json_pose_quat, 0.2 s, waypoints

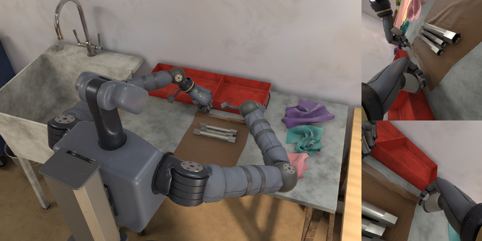R 661 -195 30, 14 2 -99, 98 14 14, 0, tips 13 43 122, 17 52 124, 7 45 63, -10 43 56, -22 42 51. L 654 18 19, 33 0 -95, 2 100 1, 0, tips 15 -37 124, 16 -58 125, 6 -43 74, -10 -40 65, -21 -39 59. Base. Camera -472 -558 1141, 62 39 -68, 48 -87 -6
{"right": {"position": [0.661, -0.195, 0.030], "rotation": [0.045, 0.653, 0.754, 0.053], "gripper": 0.000, "thumb": [0.013, 0.043, 0.122], "index": [0.017, 0.052, 0.124], "middle": [0.007, 0.045, 0.063], "ring": [-0.010, 0.043, 0.056], "little": [-0.022, 0.042, 0.051]}, "left": {"position": [0.654, 0.018, 0.019], "rotation": [0.165, 0.010, 0.986, 0.002], "gripper": 0.000, "thumb": [0.015, -0.037, 0.124], "index": [0.016, -0.058, 0.125], "middle": [0.006, -0.043, 0.074], "ring": [-0.010, -0.040, 0.065], "little": [-0.021, -0.039, 0.059]}, "base": [0.000, 0.000, 0.000]}

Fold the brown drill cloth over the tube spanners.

{"right": {"thumb": [0.019, 0.070, 0.108], "index": [0.022, 0.025, 0.109], "ring": [-0.010, 0.042, 0.056]}, "left": {"position": [0.653, 0.020, 0.022], "rotation": [0.163, 0.009, 0.987, -0.004], "gripper": 0.003, "thumb": [0.015, -0.034, 0.125], "index": [0.016, -0.059, 0.125], "middle": [0.006, -0.043, 0.075], "ring": [-0.010, -0.040, 0.066]}}
